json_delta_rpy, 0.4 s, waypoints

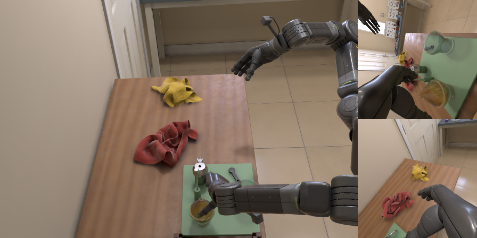R 370 -441 308, 71 32 -63, 12 -93 -34, 96, tips 15 -12 123, 21 106 124, 4 106 125, -13 107 122, -28 104 102. L 575 -79 136, 49 -28 -82, 49 87 0, 92, tips 15 7 124, 21 -100 125, 4 -100 125, -12 -101 122, -28 -101 104. Camera 711 711 1164, -7 -75 -66, -98 16 -8

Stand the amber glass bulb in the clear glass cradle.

{"right": {"position": {"x": 0.2, "y": -0.3, "z": -0.1}, "rotation": {"roll": 0.0, "pitch": -0.1, "yaw": 0.0}}, "left": {"position": {"x": 15.1, "y": -13.3, "z": -50.3}, "rotation": {"roll": 0.0, "pitch": 0.0, "yaw": 0.1}, "thumb": {"thumb_x": -0.1, "thumb_y": 0.2, "thumb_z": -0.1}, "index": {"index_x": 0.0, "index_y": 0.1, "index_z": 0.0}, "ring": {"ring_x": 0.0, "ring_y": 0.2, "ring_z": 0.0}, "little": {"little_x": 0.0, "little_y": -0.5, "little_z": 0.0}}}
